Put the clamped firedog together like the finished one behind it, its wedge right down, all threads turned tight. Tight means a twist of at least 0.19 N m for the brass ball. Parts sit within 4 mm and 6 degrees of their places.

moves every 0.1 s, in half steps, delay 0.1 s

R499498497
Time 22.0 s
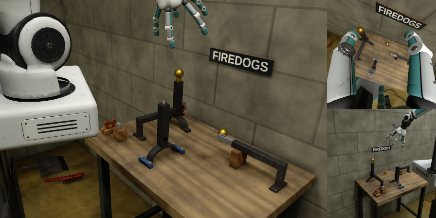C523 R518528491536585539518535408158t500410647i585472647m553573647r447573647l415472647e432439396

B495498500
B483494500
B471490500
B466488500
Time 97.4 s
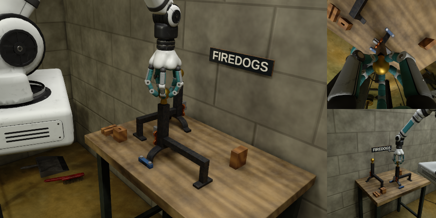C523 R505582482500600500535500406035t500473646i525492645m514520645r486521645l475492645e454451425

R497494498500606500500
R497494498500598500500
R498494499502560501500
R498494499503522499500
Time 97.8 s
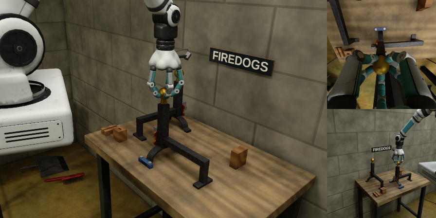C523 R504582482500600499460499408035t500473646i525492645m514520645r486520645l474492645e454451425

R498494499501504498500
hold
hold
Rt500513494i482505491m490486492r509484491l519504491
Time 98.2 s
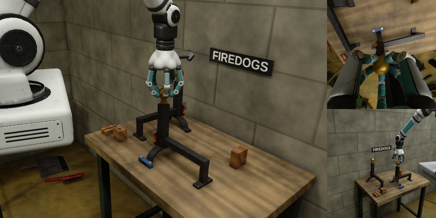C523 R504582482500600500451500413035t500473646i525492645m514520645r486520645l474492645e454451425

R498494499500498500500t500505498i494502497m496495497r503494497l507501497
Rt500499500i501500500m501500500r499500500l499500500
R498494499502494501500
R498496499502476501500t500499500m500500499r500500499
R499498497500454500500i500499500l499500500
R499498497500428500500t500497500i502498500m501501500r499502500l497499500
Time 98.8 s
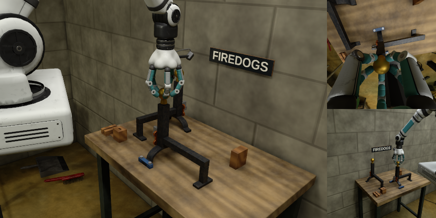C523 R504582482500600500459500409040t500471646i527492646m515522646r484522646l473492645e454451425

R499498497500408500500t500495500i506497500m505505500r495507500l494498500
R498498496500398500500t500495500m507507501r494508501l495498501
R498498496502396501500i505498501r496505501l496498501
R498498496502398501500t500498500m502503501
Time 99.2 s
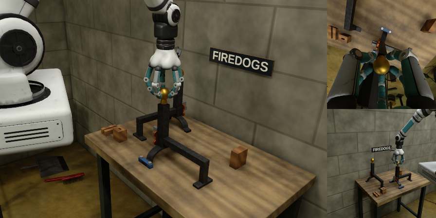C523 R504582482500600500521500402050t500466646i531490646m519526645r481527646l468490646e454451425

R499498497500398500500
R499498497500396500500
R499498497500398500500
R498498496500398500500
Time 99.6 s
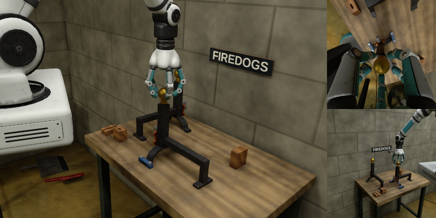C523 R504582482500600500588500453056t500464646i534489647m521529646r479529646l467489646e454451425

R497498498502398501500
R498498499502398501500
R499498497500396500500
R499498497500396500500
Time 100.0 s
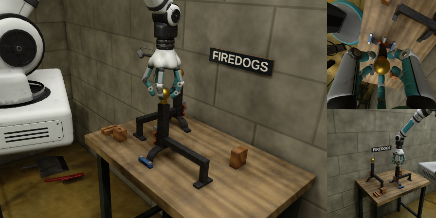C523 R504582482500600500599500517056t500464646i534489647m521529646r479529646l467489646e454451425

R499498497500398500500
R499498497500398500500
R498498496500398500500
R498498496500398500500
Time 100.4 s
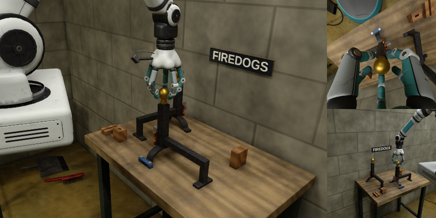C523 R504582482500600500559500581056t500464646i534489647m521529646r479529646l467489646e454451425

R499498497502398501500
R498498499502396501500
R499498497501396498500
R499498497501398498500
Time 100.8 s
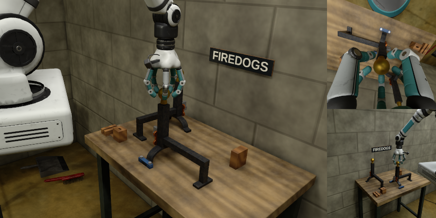C523 R504582482499600500486500599056t500464646i534489647m521529646r479529646l467489646e455451425

R499496497500398500500
R499498497500398500500
R498498496500398500500
R497498498500398500500i499500500
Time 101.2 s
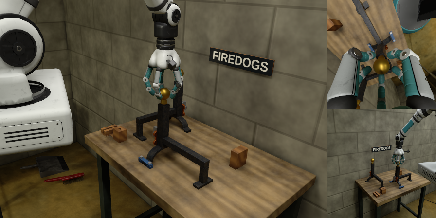C523 R504582482500600500421500561056t500464646i534489647m521529646r479529646l467489646e454451425

R498498499500396500500t500503500i497501500m498497500r502497500l503501500
R499498497500396500500t500504499i494502498m497495498r504495498l506502498
R499498497500398500500t500501500i499501500m500499500r501499500l501500500
R498498496502398501500t500502499i497501499m498498499r502498499l503501499
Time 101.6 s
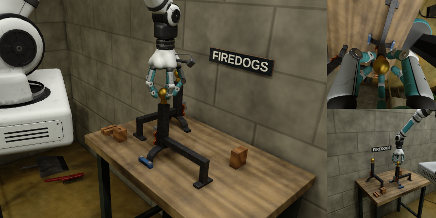C523 R504582482500600500401500488051t500467646i531490646m520527646r480527646l469490646e454451425

R498498496502424501500t500508497i489504496m493491496r507490496l511503496
R499496497501466498500t500499500i499500500m500500501r500500501l500500501
Rt500504499i493502498m496494498r504494498l507502498
R499498497500500500500t500495502i504498502m503504503r497504502l496499502
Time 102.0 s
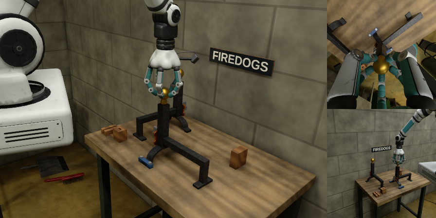C523 R504582482500600500420500439042t500470645i527492645m516523645r484523645l473491645e454451425

Rt500500502m500501502
Rt500501502m502503502
Rt500504501
Rt500505500m501501500
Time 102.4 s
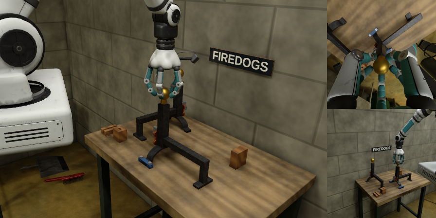C523 R504582482500600500420500440045t500469647i529490646m517524647r482525646l470490646e454451425

Rt500506500
Rt500502499i498501499m499498499r501499499l502501499
Rt500506497i491503497m494492497r505493497l509503497
Rt500513493i482506492m489484492r511485493l518506492
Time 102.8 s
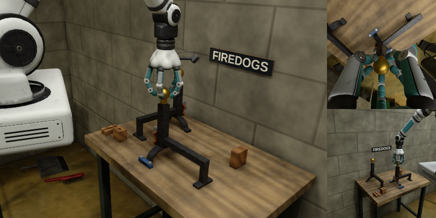C523 R505582482500600500420500440042t500473647i529491646m517524646r482525646l471491646e454451425

Rt500519490i476508487m485479486r515480488l524508487
Rt500519490i479507489m486481487r513482489
Rr512483489
Ri481506489l521507488
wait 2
R498496496500544500500
R498496496500586500500
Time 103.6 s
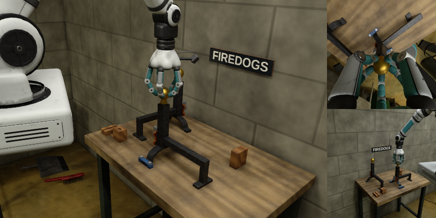C523 R505582482500600500420500440035t500474646i524492644m515520645r485521644l475492645e454451425

R498498496501604498500
R498498496501606498500
R498496496500604500500
R498496496500604500500
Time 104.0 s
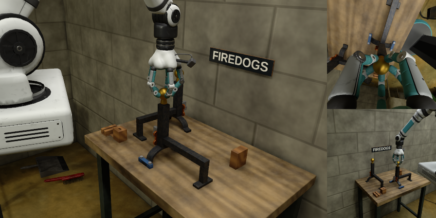C523 R504582482500600500400500506035t500474646i524492644m515520645r485521644l475492645e454451425

R498498496500606500500
R498498496500606500500l522506488
R499496497500604500500
R499498497500604500500
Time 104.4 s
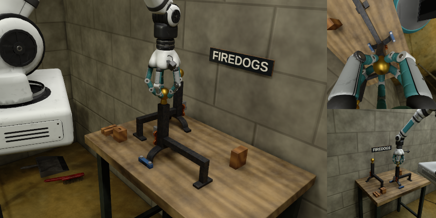C523 R504582482500600500433500575035t500474646i524492644m515521645r485521644l475492645e454451425

R499498497500604500500
R499496497500604500500
R499498497498606499500
R499498497500606500500
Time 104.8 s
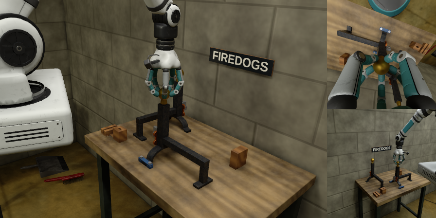C523 R504582482500600501505499600035t500474646i524492644m515521645r485521644l475492645e454451425

R498496496500604500500
R499496494499604502500
R499498494499604502500r511482489l521505489
R499498494500606500500
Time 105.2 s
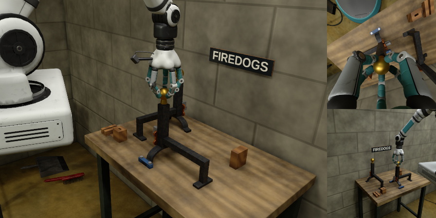C523 R504582483500600500574500567035t500475646i524492644m515521645r485521644l475492645e454451425

R499498494500606500500
R498498496500604500500
R498498496500604500500
R499496494500604500500
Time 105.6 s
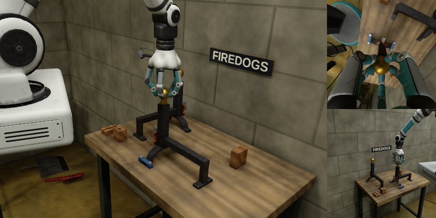C523 R504582483500600500600500495035t500474646i524492644m515520645r485521644l475492645e454451425

R499496494499606502500
R498498496499606502500
R498498496500604500500
R498498496500604500500
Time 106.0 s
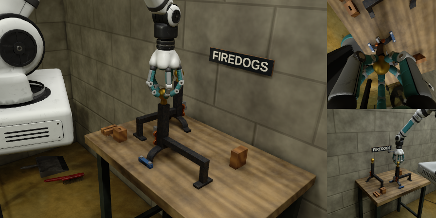C523 R505582483500600500560500420035t500474646i524492644m515520645r485521644l475492645e454452425

R498498496500604500500
R498498496500606500500
R498496496500606500500
R498496496500598500500
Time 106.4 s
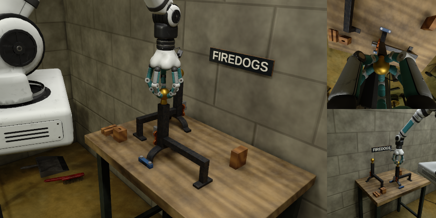C523 R505582482500600500486500401035t500474646i524492644m515520645r485521644l475492645e455452425

R498498496500560500500
R498496496500522500500
hold
Ri480505490m487482488l521504489
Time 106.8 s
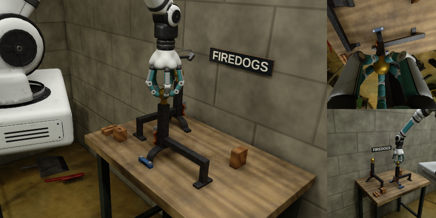C523 R505582482500600500451499413035t500474646i524492644m515520645r485521644l475492645e455452425

Rt500514493i485504493m490486492r508486493l517503492
Rt500505498i495502498m496495498r503495498l506501498
R498498496501498498500t500499500i500501500m500501500r500501500l500501500
R498498496i501500500l499500500
R498498496502494501500m500501500r500501500
R499498497502476501500t500500499i500500499m500501499l500500499
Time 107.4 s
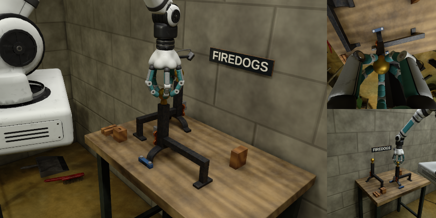C523 R504582482500600500451500413039t500472647i526491645m516522645r484522645l474491646e454451425

R499498497500454500500t500498499i502499499m502502499r498502499l498500499
R498498496500428500500t500492499i507497500m504505500r495507500l493498500
R497498498500408500500t500492500i509497501m504506501r495507501l491498501
R499498497500400500500t500495501i507498502m503505502l494499502
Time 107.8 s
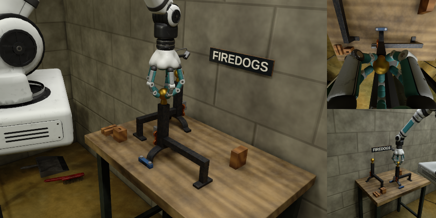C523 R504582482500600500483500402045t500469646i528490644m517524645r482524644l471490645e454451425

R501498498500398500500i503500501r499502501l498500501
R499498497500398500500i500500501r500500501
R498498499502396501500t500501500m501501500r500500501
R498498499502396501500
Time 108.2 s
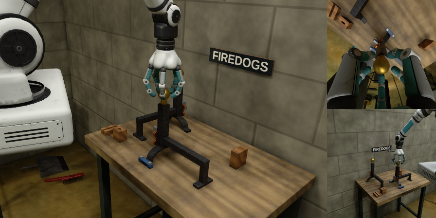C523 R504582482500600499555500416056t500463647i535489646m520529647r479529646l465489646e454452425

R499498497500398500500
R498498496500398500500
R498498496500398500500
R499498497502398501500
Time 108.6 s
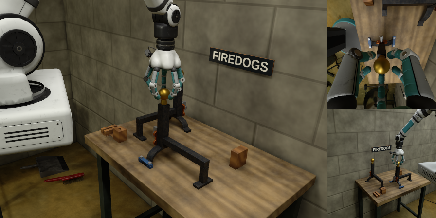C523 R504582482500600500599500488056t500464647i534489646m521529646r479529647l465489646e454451425

R499498497502396501500
R499498497500396500500
R499498497501398498500
R498498499500398500500
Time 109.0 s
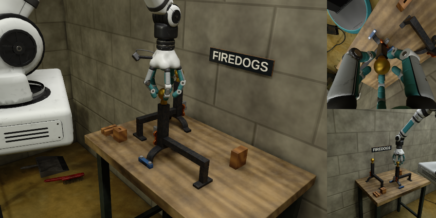C523 R504582482500600500585500553056t500464647i534489646m521529646r479529647l465489646e455452425

R499496497500398500500
R499498497500398500500
R498498496500398500500
R498498496500396500500
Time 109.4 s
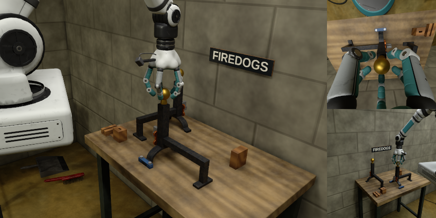C523 R505582482500600500525500597056t500464647i534489646m521529646r479529647l465489646e454451425

R499498497500396500500
R499498497500398500500
R498498499502398501500
R497498498502398501500
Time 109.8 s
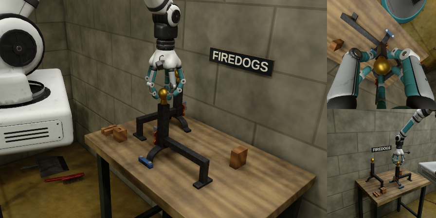C523 R504582482500600500450500587056t500464647i534489646m521529646r479529647l465489646e455452425

R499498497500398500500
R499498497501396498500t500502500l501500500
R499498497501396498500t500501500m500499500
R498498496500398500500t500505498i493502498m496494498r504494498l507502498
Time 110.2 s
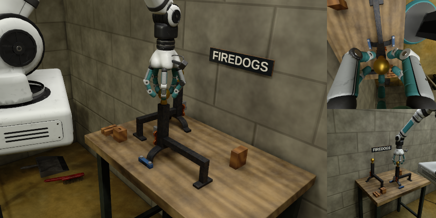C523 R504582482500600500404500527056t500465647i534489646m521529646r479529647l466489646e455452425

R499496497500398500500t500502500i499501500m499499500r501498500l502500500
R499498497500398500500t500503499i497501499m498498499r502497499l503501499
R499498497500424500500t500509497i489504496m493490496r507490496l511504496
R497498498500464500500t500501500i499500500m499499500r501499500l501501500
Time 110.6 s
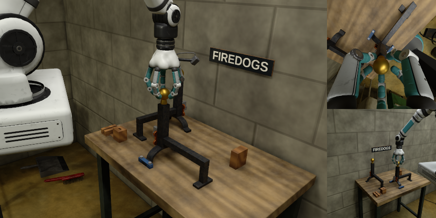C523 R505582482500600500412500453049t500468646i531490646m519527646r481526646l469490646e454451425

Rt500505498i492503497m495494497r505493497l508503497
R498498496t500495502i506498503m503505503r497504503l495498503
Rt500504499i495502499m497495499r504495499l505502499
Rt500511495i485505493m491487493r509488493l515505493
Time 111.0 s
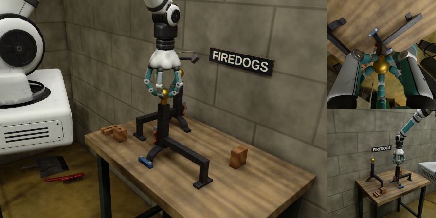C523 R504582482500600500420500439042t500470646i527491645m517523645r483523646l472491646e454451425

R499498497t500518491i476508487m486480487r515480486l524508486
Rm487483489r513482488l522507488
Rt500515493i480507489
Ri480506489
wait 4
R499498497
hold
hold
R499500497502544501500
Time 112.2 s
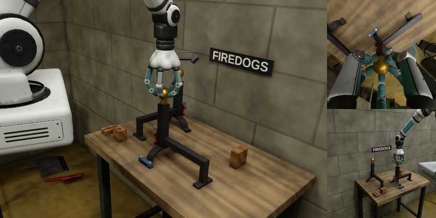C523 R504582482500600500420500440035t500473645i524492644m514520644r485520644l475492644e454451425

R499500497500588500500
R499498497500604500500
R499500497500604500500
R501500496500604500500
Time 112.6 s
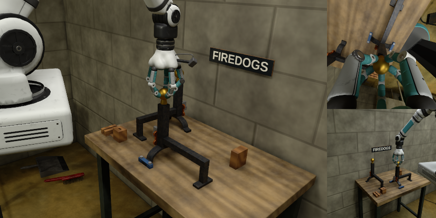C523 R504582482500600500400500496035t500474644i524492644m514520644r485521644l475492645e455452425

R501498496500604500500
R501500496500606500500r511482489l522505489
R501500496500606500500
R501498496500604500500
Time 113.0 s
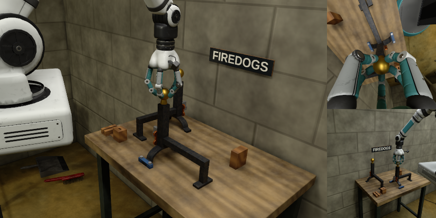C523 R504582483500600500426500568035t500474644i524493644m514520644r485521644l475492645e455452425

R501500496500604500500
R501500496498604499500
R499500494498604499500
R499500494500606500500
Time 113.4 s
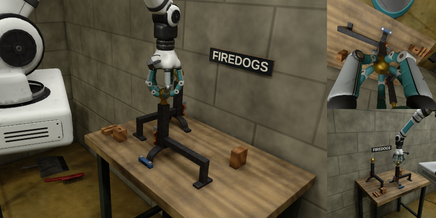C523 R504582483500600500505500600035t500474644i524493644m514520644r485521644l475492645e455452425

R499500494500606500500
R499500494500604500500
R499500494500604500500
R499500494500604500500
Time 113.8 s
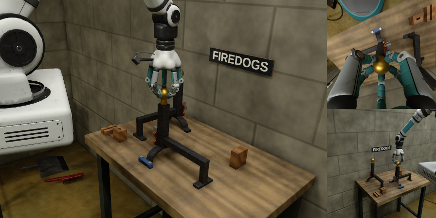C523 R504582483500600500567500574035t500474645i524493644m514520644r485520644l475492645e454452425

R499500494500604500500
R499500494500606500500
R499500494500606500500
R499500494500604500500
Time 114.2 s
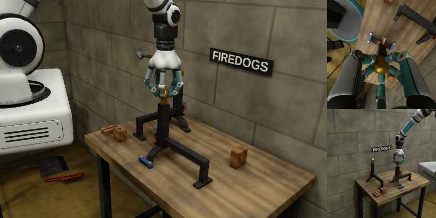C523 R505582483500600500600500505035t500474645i524492644m514520644r485520644l475492645e455452425

R498500496500604500500
R498500496500604500500
R498500496500604500500
R498500496500606500500
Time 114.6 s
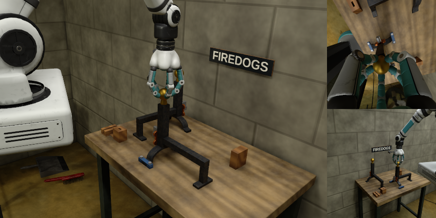C523 R505582482500600500575500433035t500473645i524492644m514520644r485520644l475492645e455452425

R498500496500606500500
R498500496500604500500
R498500496500604500500t500515493i479505489l522506488
R498500496500606500500
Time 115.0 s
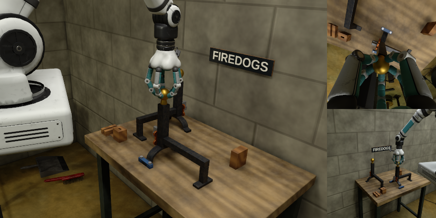C523 R505582482500600500506500400035t500473645i524492644m514520644r485520644l475492645e455452425

R499500497500598500500
R499500497500560500500
R499500497500522500500
hold
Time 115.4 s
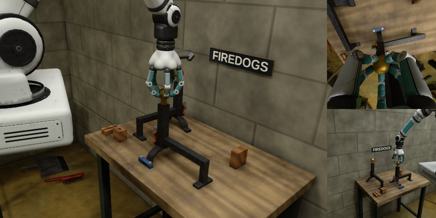C523 R504583482500600500451500413035t500473645i524492644m514520644r485520644l475492645e455452425

hold
Rt500512494i484504492m491488492r508487492l517505491
Rt500504499i494501498m497496498r503495498l506502498
R499500497500498500500t500499500i501500500m500500501r500501500l500500501
R499500497500494500500m501500500l500499500
R499500497500474500500t500499500m500500499r500500499l500500499
R499500497500452500500i500500499m501501499r500500499l500500499
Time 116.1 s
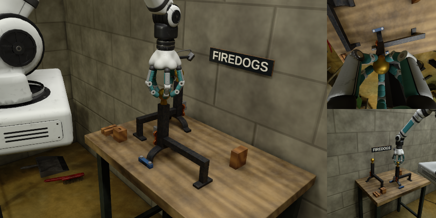C523 R504582482500600500454500411039t500471645i526492645m515521645r484522645l473491646e455452425

R499500497500426500500t500497500i502498500m502502500r499502500l498500500
R498498499500408500500t500493500i507497501m505506501r496506501l494499500
R498498499500398500500t500493501i508497502m505506502r495507502l492498501
R498498496502398501500m504505502l494498501
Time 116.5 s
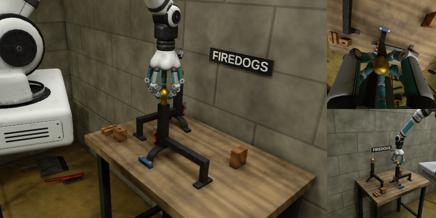C523 R505583482500600500510500401048t500466645i530490645m518525645r481525645l470490645e455452425

R498498496502398501500m502503501r498503501l497499501
R499498497501398498500
R499498497501396498500m501501500
R499498497500396500500
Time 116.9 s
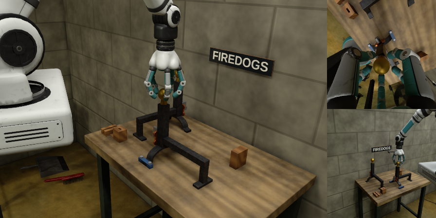C523 R504583482500600500576500436056t500464646i534489646m521529646r479529646l465489646e455452425

R499496497500398500500
R499498497500398500500
R498498499500398500500
R498498499500398500500
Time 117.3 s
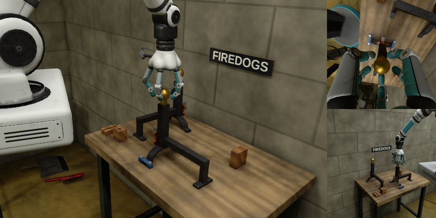C523 R505583482500600500600500507057t500464646i534489646m521529646r479529646l465489647e455452425

R499498497500396500500
R499498497500396500500
R499498497500398500500
R498498496500398500500
